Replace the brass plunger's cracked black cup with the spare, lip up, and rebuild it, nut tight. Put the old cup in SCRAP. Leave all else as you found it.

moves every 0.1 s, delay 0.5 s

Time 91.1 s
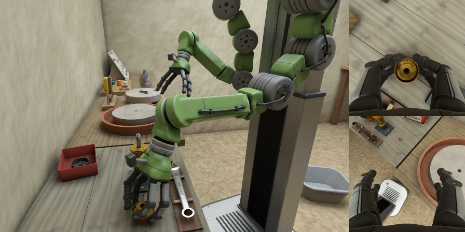C521 R497562483471582451421509561126t518426647i518574647m482574647r482426647e578554504 L477602353464587467432500573019t518520644i518484643m482466646r482534647e570542406

L496453527500507500500e499484505
Re499501500 L495457531500507500500e498485505
L494461536500508500500
L493466540500508500500
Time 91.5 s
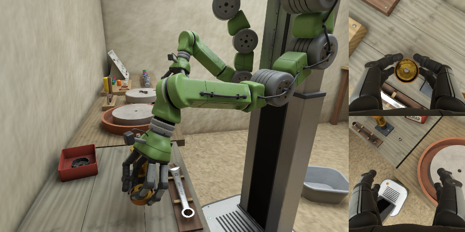C521 R497562483471582451421509561126t518426647i518574647m482574647r482426647e578554504 L477587354462587468435500576020t518521644i518484643m482466646r482534647e570539407

L493471543500507500500
L494484540500506500500
L496497532501504500500
L498507520
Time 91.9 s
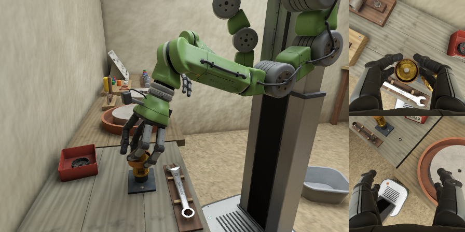C521 R497562483471582451421509561126t518426647i518574647m482574647r482426647e578554504 L475568365459587472443500582020t518521644i518484643m482466646r482534647e570533408

L500510509501501500500
L501507502500501500500
hold
hold
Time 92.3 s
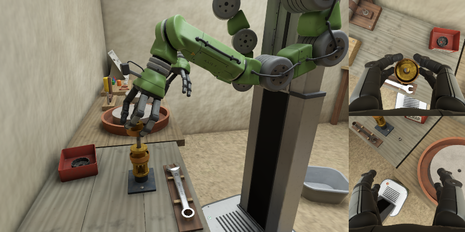C521 R497562483471582451421509561126t518426647i518574647m482574647r482426647e578554504 L472557381456587476452500588020t518521644i518484643m482466646r482534647e570530412

hold
hold
hold
hold
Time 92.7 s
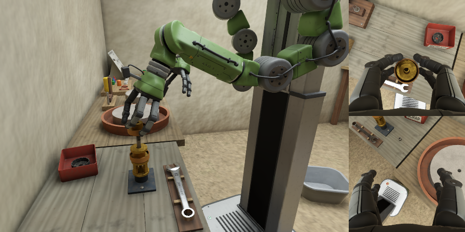C521 R497562483471582451421509561126t518426647i518574647m482574647r482426647e578554504 L471561387456587477454500589020t518521644i518484643m482466646r482534647e570531413

hold
L501500501
L501501501
L501504501
L501507500
L502511500
L502513500
L501516501
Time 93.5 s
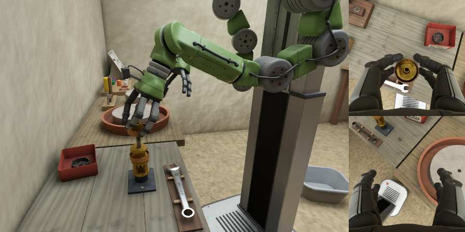C521 R497562483471582451421509561126t518426647i518574647m482574647r482426647e578554504 L471561386456587477454500589020t518521644i518484643m482466646r482534647e570531413

L501516501i500499500r500482496
L502513501t500504501i500494502m500512498r500488498
L501508500t500513502i500484503m500502499r500498499
Lt500518502i500478503m500495500r500505500
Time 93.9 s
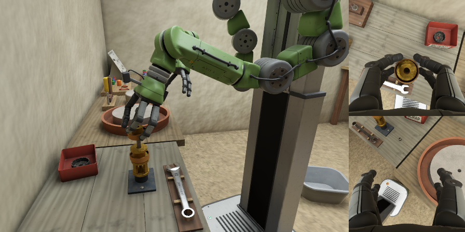C521 R497562483471582451421509561126t518426647i518574647m482574647r482426647e578554504 L471564386456587477454500589020t518521644i518484643m482466646r482534647e571533413

L501500500t500515502i500481502m500494500r500506500
Lm500494500r500506500
Lt500503500m500497500r500504500
Lr500501500
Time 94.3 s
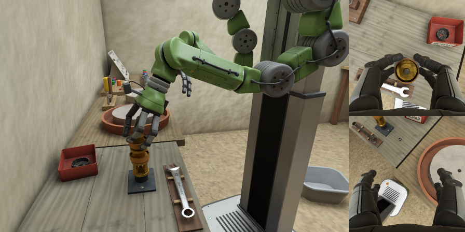C521 R497562483471582451421509561126t518426647i518574647m482574647r482426647e578554504 L471571386456587477454500589022t518521644i518483643m482466646r482534647e572535413

hold
L501495500
L501486500
L501477504501497499500
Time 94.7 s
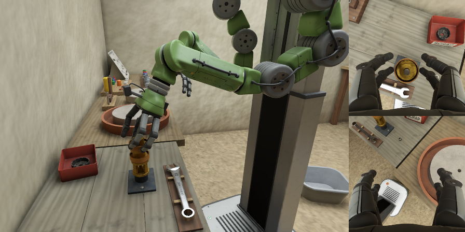C521 R497562483471582451421509561126t518426647i518574647m482574647r482426647e578554504 L471572386456587477454500589061t518539647i518462647m482461647r482539647e572535413

L500470511502493497500
L499472520503489495500t500494500i500506500m500506500r500494500
L497481530504486493500t500489500i500511500m500511500r500489500
L497493536506483492500t500488500i500512500m500512500r500488500
L497502538506482492500t500488500i500512500m500512500r500488500
